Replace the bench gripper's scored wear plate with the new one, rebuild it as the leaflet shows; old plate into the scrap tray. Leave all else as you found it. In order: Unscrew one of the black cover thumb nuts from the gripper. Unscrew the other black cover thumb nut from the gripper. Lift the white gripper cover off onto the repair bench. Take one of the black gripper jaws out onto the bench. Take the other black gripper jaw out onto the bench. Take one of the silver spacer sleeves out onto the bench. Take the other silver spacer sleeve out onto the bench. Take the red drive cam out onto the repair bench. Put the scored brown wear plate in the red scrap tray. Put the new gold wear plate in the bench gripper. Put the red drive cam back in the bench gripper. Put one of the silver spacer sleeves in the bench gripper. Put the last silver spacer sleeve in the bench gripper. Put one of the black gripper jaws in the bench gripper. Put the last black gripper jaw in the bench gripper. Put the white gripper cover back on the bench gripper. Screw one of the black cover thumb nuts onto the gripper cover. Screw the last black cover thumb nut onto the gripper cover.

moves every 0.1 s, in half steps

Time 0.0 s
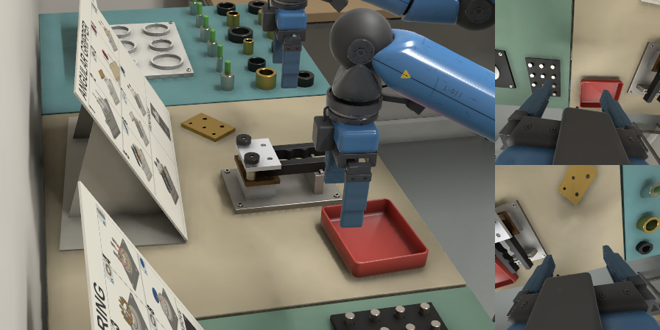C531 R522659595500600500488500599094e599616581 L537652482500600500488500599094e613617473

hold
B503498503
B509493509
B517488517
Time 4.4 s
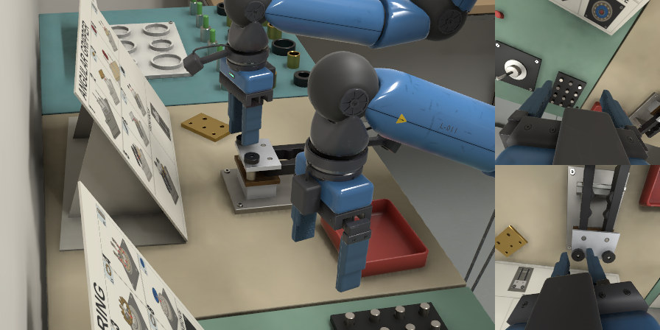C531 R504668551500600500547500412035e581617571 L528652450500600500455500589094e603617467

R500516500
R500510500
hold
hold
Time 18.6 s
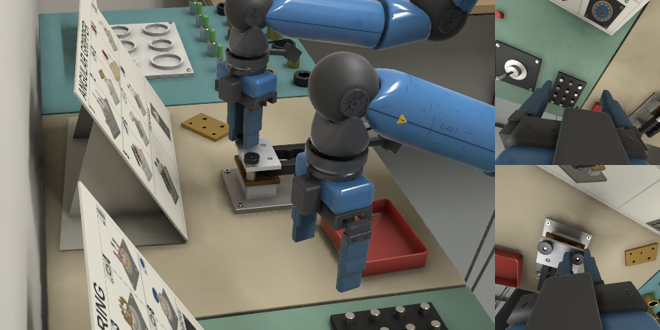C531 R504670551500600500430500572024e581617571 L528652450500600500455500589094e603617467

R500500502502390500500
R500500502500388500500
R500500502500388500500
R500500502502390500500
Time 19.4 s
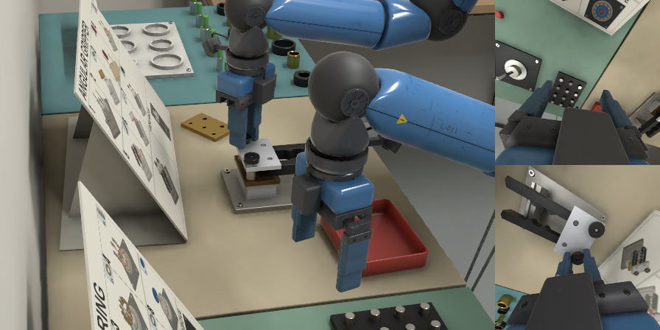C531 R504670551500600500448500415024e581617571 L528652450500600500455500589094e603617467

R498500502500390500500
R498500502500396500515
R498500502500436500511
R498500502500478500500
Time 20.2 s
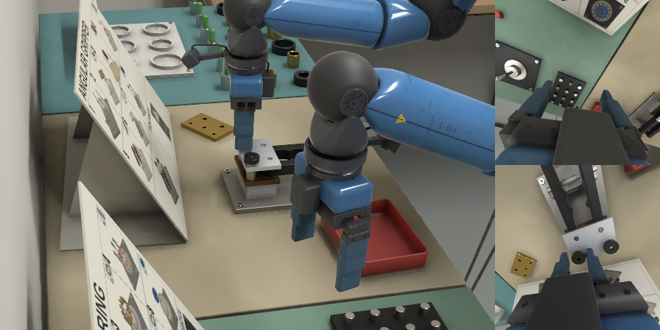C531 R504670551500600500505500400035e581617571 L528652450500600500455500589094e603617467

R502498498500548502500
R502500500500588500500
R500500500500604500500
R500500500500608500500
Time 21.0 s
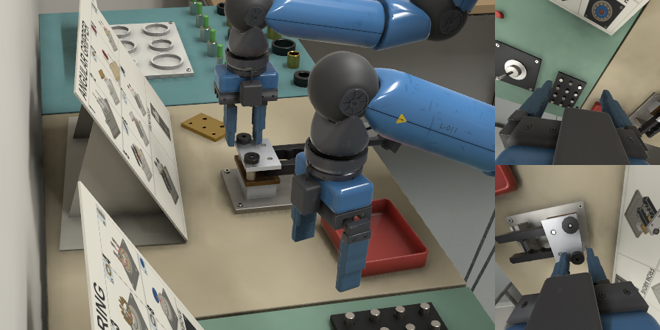C531 R504670551500600500401500488035e581617571 L528652450500600500455500589094e603617467

R500498500500608500500
R500500500500608500500
R500500500500610500500
R502500500500610500500
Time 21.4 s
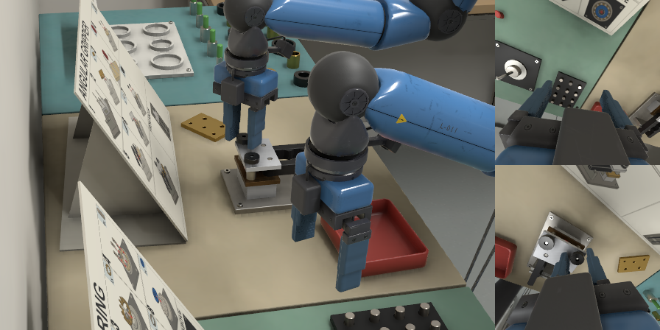C531 R504670551500600500425500566035e581617571 L528652450500600500455500589094e603617467

R502498500500608502500
R500500500500608502500
R500500500498608500500
R500498500498608500500
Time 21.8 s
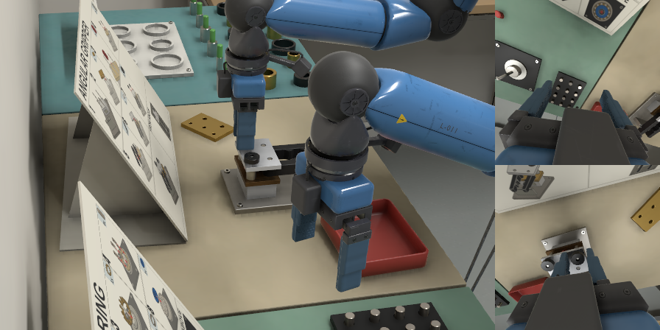C531 R504670551500600500498500600035e581617571 L528652450500600500455500589094e603617467

R500498502500608500500
R500500500500608500500
R500500500500608500500
R500500500500600500465
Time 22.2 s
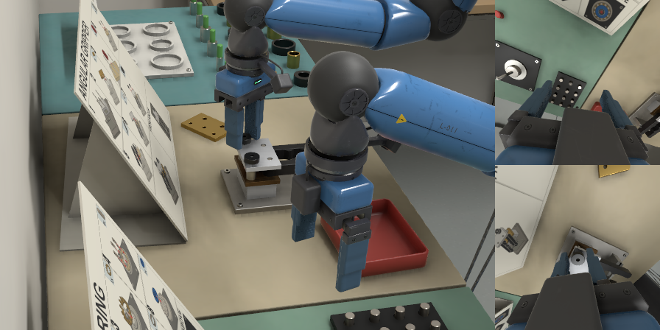C531 R504670551500600500573500569035e581617571 L528652450500600500455500589094e603617467

R502500500500562500500
R502500500500522500500
hold
R500498500
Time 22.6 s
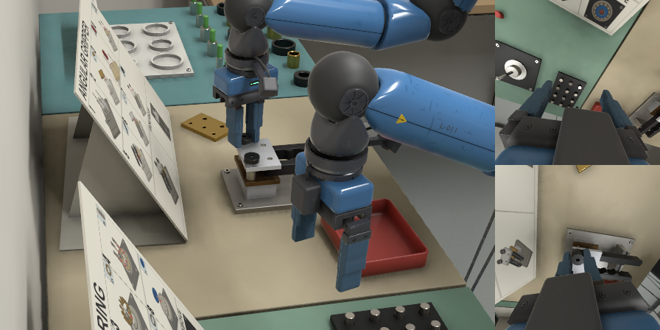C531 R504670551500600500584500554024e581617571 L528652450500600500455500589094e603617467

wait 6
R500496500
hold
hold
R500496500500456500500
R500496500500410500500
R500496500500396500500
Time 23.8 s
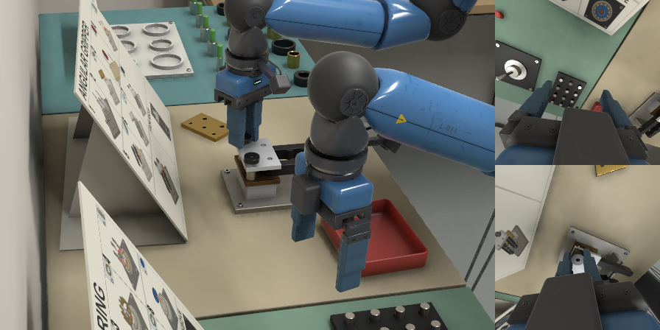C531 R504670551500600500569500573024e581617571 L528652450500600500455500589094e603617467

R500496500500398500500
R500496502500398500500
R500496502500396500500
R500496502500396500500
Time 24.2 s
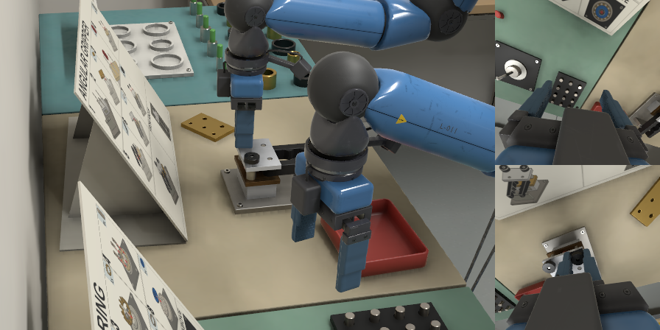C531 R504670551500600500496500600024e581617571 L528652450500600500455500589094e603617467

R500496502500396500500
R500496502500396500500
R500496502500396500500
R500496502500396500500
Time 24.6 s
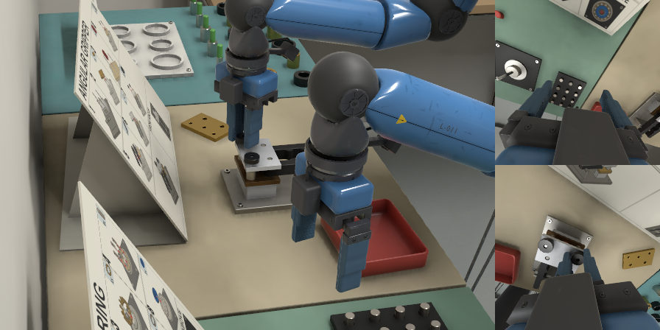C531 R504670550500600500419500558024e581617571 L528652450500600500455500589094e603617467

R500496502500398500500
R500496502502396500500
R500496502502396500500
R500496502500396500500
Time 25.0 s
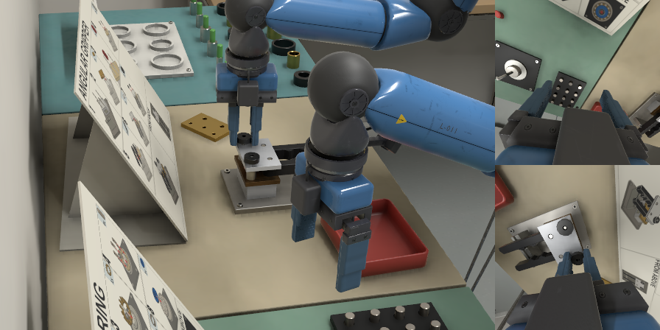C531 R504670550500600500400500492024e581617571 L528652450500600500455500589094e603617467

R500496504500396500500
R498496504502396500500
R498496502502396500500
R498496502500398500500
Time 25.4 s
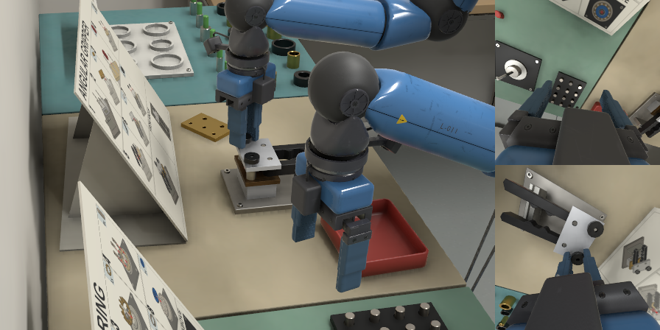C531 R504670551500600500444500417024e581617571 L528652450500600500455500589094e603617467

R498496502500404500500
R498496502500440500500
R498494502
R500494502500498502500
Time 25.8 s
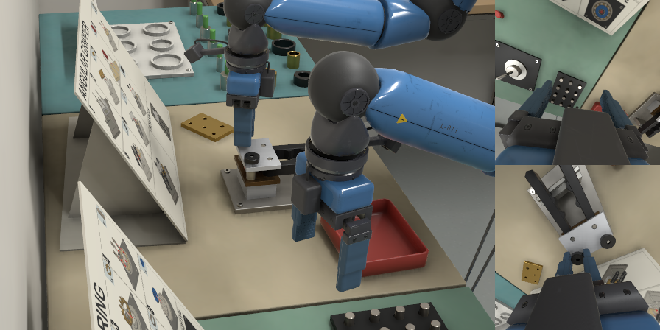C531 R504669551501600500487500401024e581617571 L528652450500600500455500589094e603617467

hold
hold
hold
R500496502
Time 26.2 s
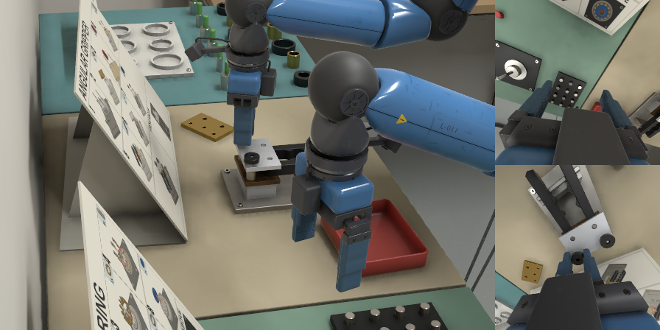C531 R504668551500600499488499401024e581617571 L528652450500600500455500589094e603617467

R500494502
R498490500
R498484502502504500500
R490482507500526500500
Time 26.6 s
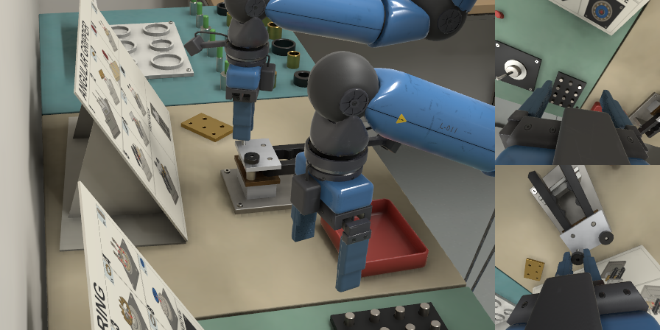C531 R503666551499600500484500401024e581617571 L528652450500600500455500589094e603617467

R479482513500552500500
R471492516500576498500
R465506518500592498500
R467516518500600500500
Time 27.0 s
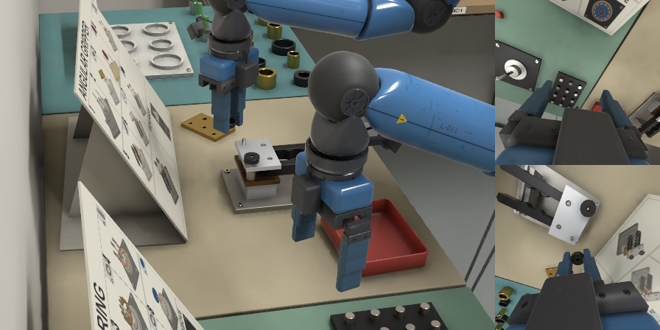C531 R496665555500600500430500429024e575614572 L528652450500600500455500589094e603617467

R471520516500602502500
R475522515500602502500
R479522513500602500500
R483524511500602500500
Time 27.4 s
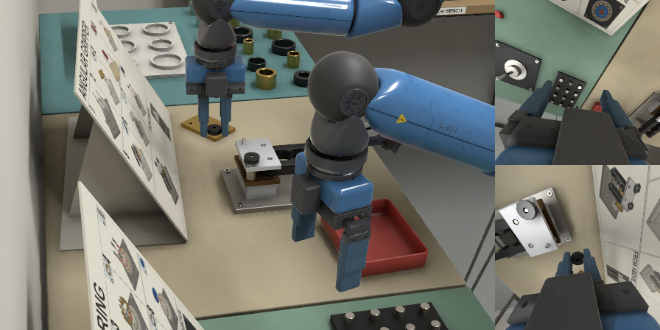C531 R491671558500600500400500500024e570612572 L528652450500600500455500589094e603617467

R483526509500602502500
R485530509500602500500
R486534507500602500500
R488538505500602500500
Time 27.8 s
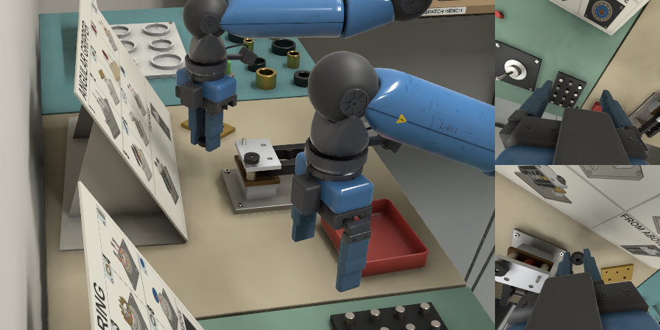C531 R487678559500600500430500571024e566610572 L528652450500600500455500589094e603617467

R492542506500598500500
R494538504500580502500
R498534502500556502500
R500528500500530500500
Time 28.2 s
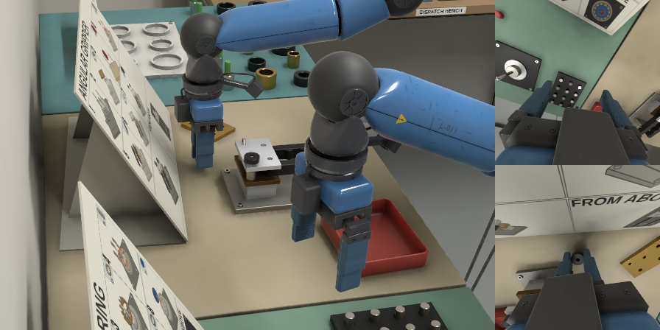C531 R486687560500600500476500597024e563608572 L528652450500600500455500589094e603617467

R500520500500510500500
R500510500
R502506500500500500515
R500502500500500500511
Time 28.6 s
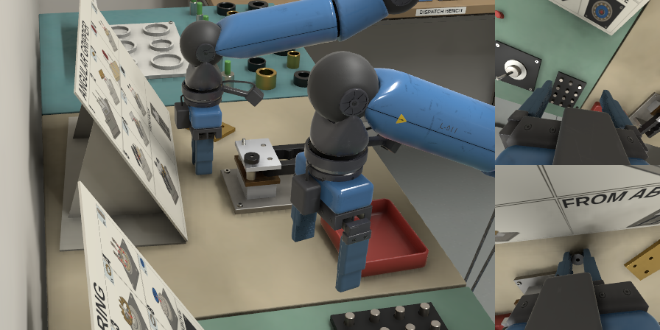C531 R486689560500600500478500598024e562607572 L528652450500600500455500589094e603617467

hold
hold
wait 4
R502494500
R502488500
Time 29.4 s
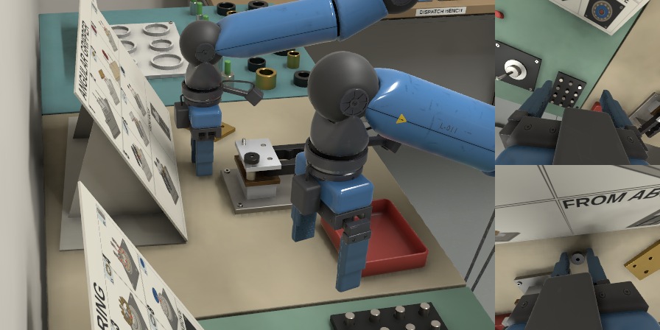C531 R486689560500600500478500598035e562607572 L528652450500600500455500589094e603617467

R500482500
R502476500500502500500
R502466498500518500500
R504456494500538500500
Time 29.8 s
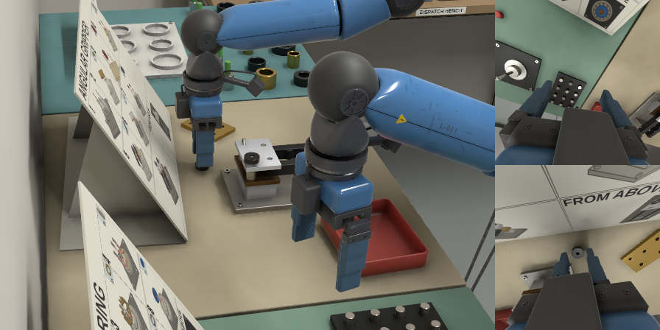C531 R487685560500600500481500598035e564608572 L528652450500600500455500589094e603617467

R511448487500566500500
R519446479500590500500
R524450473500600500500
R526460469500602500500
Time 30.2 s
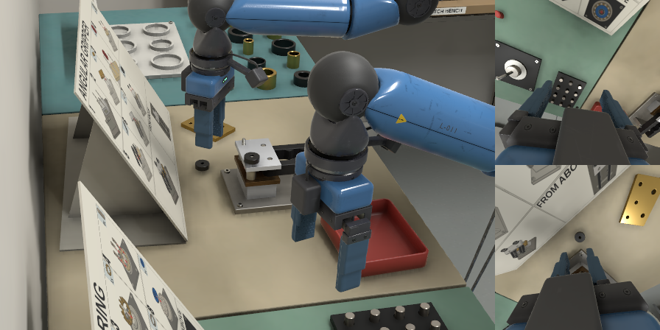C531 R490672556499600500545500589035e569611571 L528652450500600500455500589094e603617467

R528468468500602500500
R530474468498602500500
R530478464498602500500
R534482462500602498500
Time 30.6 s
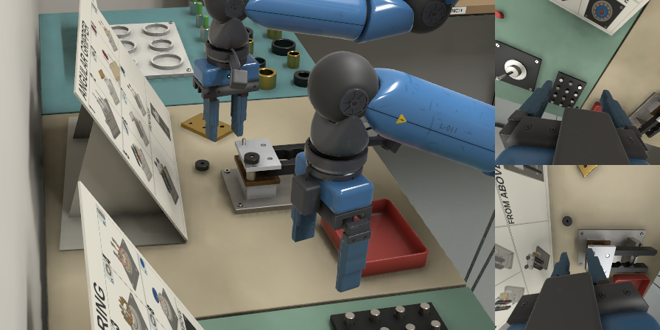C531 R497666548499600500595501531035e574614569 L528652450500600500455500589094e603617467

R537486458500602498500
R541494454498598500500
R539506456500582500500
R532518462500564500500
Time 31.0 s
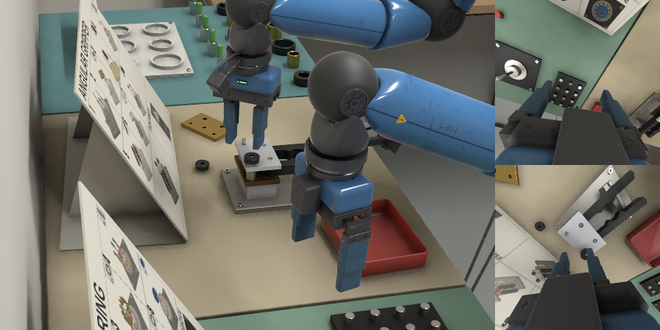C531 R505664539500600500592500461035e579616567 L528652450500600500455500589094e603617467

R517524479500536500500
R504526494
R500520500
R500512500498500500465
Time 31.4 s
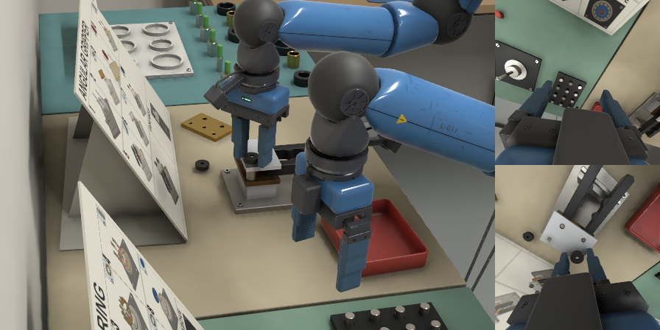C531 R508670536500600501585500447035e581617566 L528652450500600500455500589094e603617467

hold
hold
hold
R502500500
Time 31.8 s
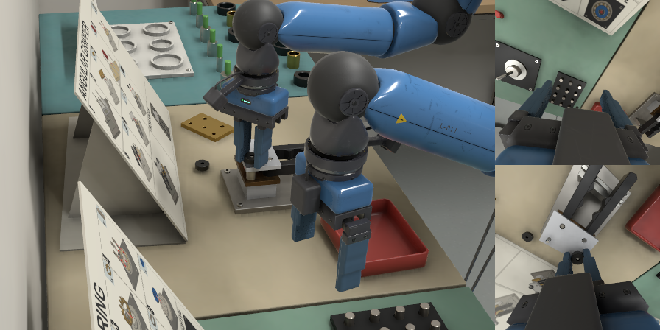C531 R507670536500600500584500446024e581617566 L528652450500600500455500589094e603617467

hold
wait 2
R502500500500452500500
R502500500500406500500
R502500500500392500500
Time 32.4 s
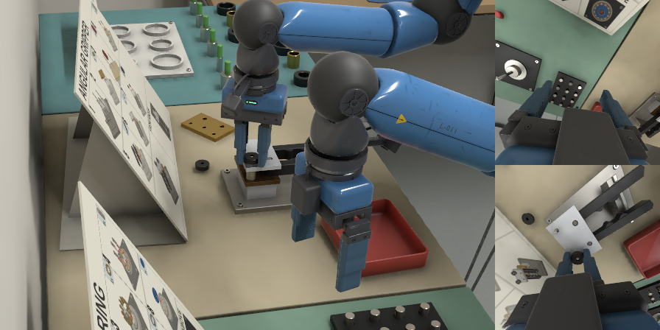C531 R507670536500600500599500490024e581617566 L528652450500600500455500589094e603617467

R502500500500392500500
R502500500502392500500
R502500500502390500500
R502500500500392500500
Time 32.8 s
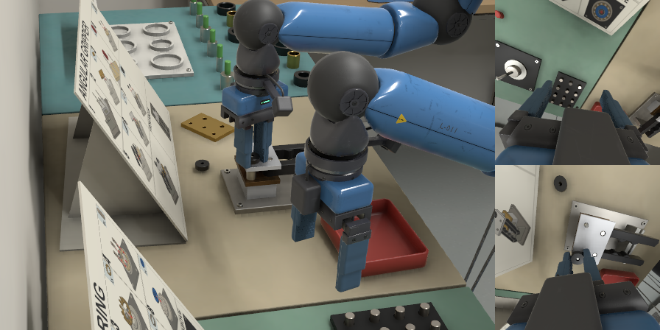C531 R507670536500600500574500567024e581617566 L528652450500600500455500589094e603617467

R502500500500392500500
R502500500500390500500
R502500500500390500500
R502500500500392500500
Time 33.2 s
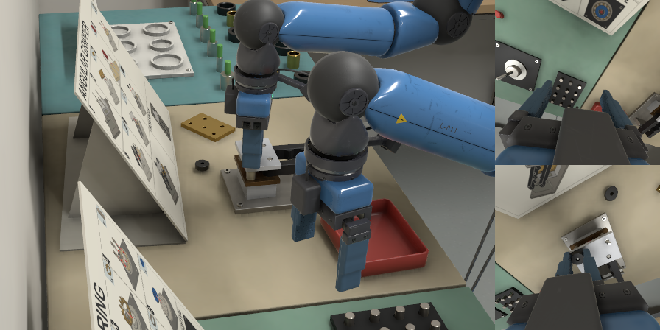C531 R507670536500600500510500600024e581617567 L528652450500600500455500589094e603617467

R500500500500392500500
R500500500502392500500
R500500500502392500500
R502500500502390500500
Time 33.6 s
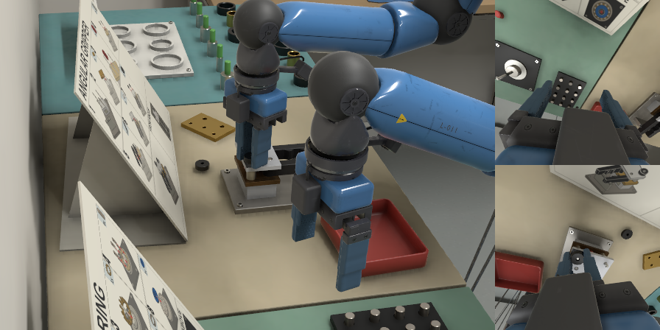C531 R507670536500600500433500574024e581617567 L528652450500600500455500589094e603617467

R502500500502390500500
R502500500502392500500
R502500498500392500500
R502500498500390500500
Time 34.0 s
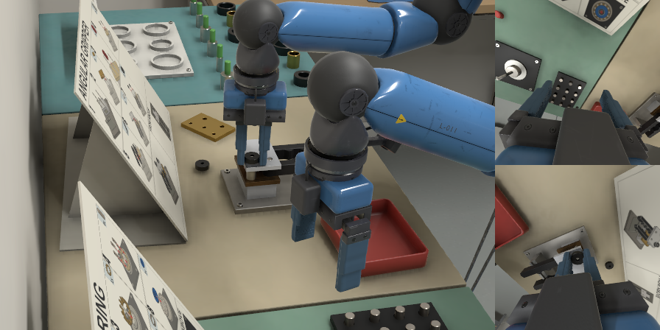C531 R507670536500600500400500500024e581617567 L528652450500600500455500589094e603617467

R502500498500392500500
R502500498500392500500
R502500498500390500500
R502500500500390500500
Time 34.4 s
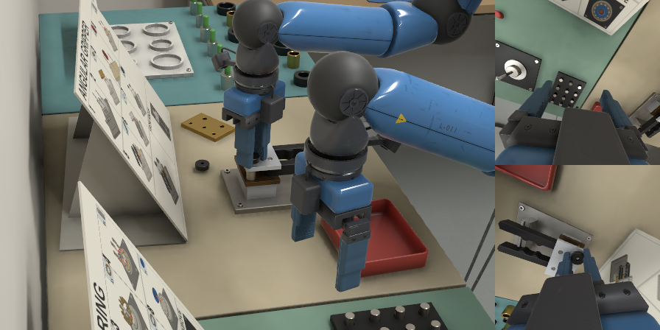C531 R507670536500600500442500418024e581617566 L528652450500600500455500589094e603617467

R502500500500392500500
R502500500500392500500
R502500500500398500514
R502500500500438500511
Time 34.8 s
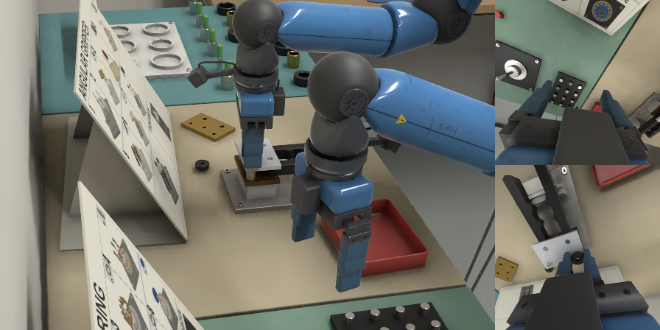C531 R507670536500600500509500400024e581617566 L528652450500600500455500589094e603617467

R502500500500480500500
hold
R500498500500508500500
R500498500500548500500
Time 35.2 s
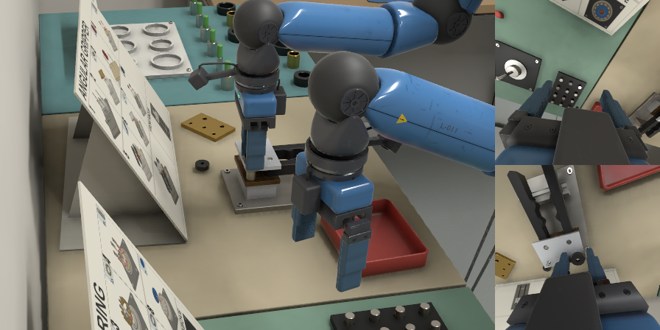C531 R508670536500600500510500401035e581617566 L528652450500600500455500589094e603617467

R500500500500590500500
R500500500500606500500
R500500500500610500500
R500498500500612500500
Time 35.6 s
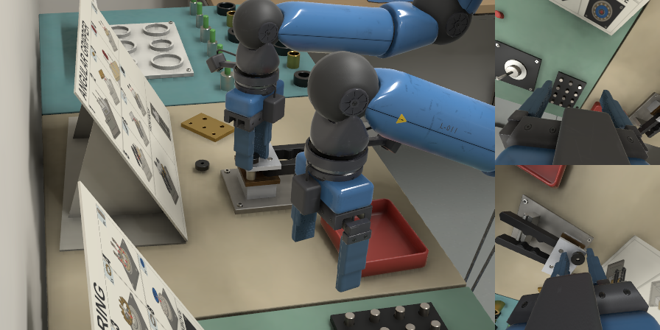C531 R507670536500600500435500424035e581617567 L528652450500600500455500589094e603617467

R502498500500610500500
R500500500500610500500
R500500500500612500500
R500498500500612500500
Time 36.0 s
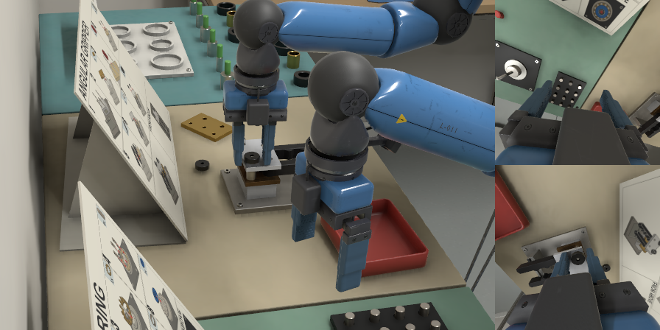C531 R507670536500600500400500500035e581617567 L528652450500600500455500589094e603617467

R502500500500610500500
R500500500500610500500
R500500500500610500500
R500498500500610500500
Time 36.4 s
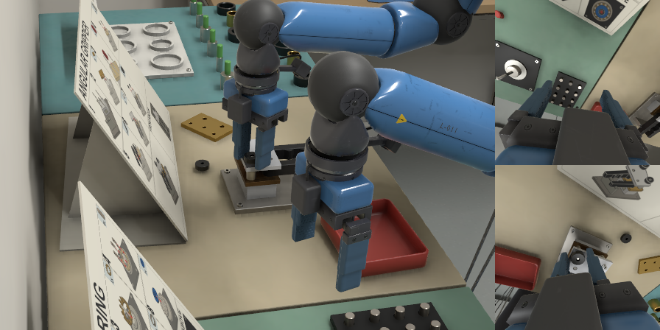C531 R507670536500600500426500568035e581617566 L528652450500600500455500589094e603617467

R500500500500612500500
R500500500500612500500
R502500500500610500500
R502498500498610500500
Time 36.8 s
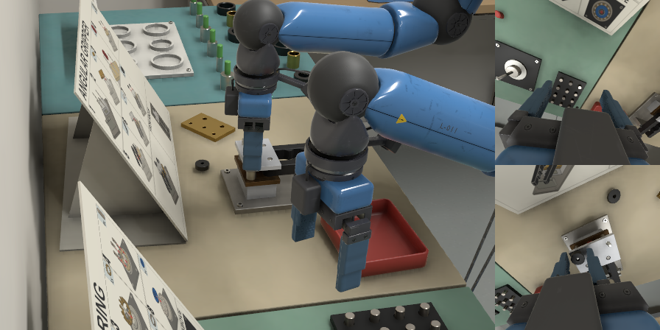C531 R508670536500600500514500599035e581617566 L528652450500600500455500589094e603617467

R500498500498612500500
R500500500500612500500
R500500500500610500500
R500500500500610500500
